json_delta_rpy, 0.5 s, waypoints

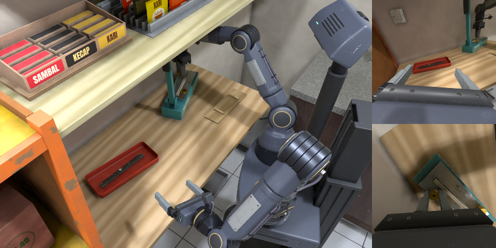R 554 -400 89, 0 0 -100, -76 65 0, 24. L 365 295 153, 81 -58 -13, -59 -76 -27, 110. Base. Camera 176 830 998, 20 -69 -70, -96 -28 0

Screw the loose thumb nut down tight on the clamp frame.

{"right": {"position": {"x": 0.0, "y": -0.1, "z": 0.3}, "rotation": {"roll": 0.0, "pitch": 0.1, "yaw": -9.0}, "grip": 0.38}, "left": {"position": {"x": 0.2, "y": 0.1, "z": -0.1}}}
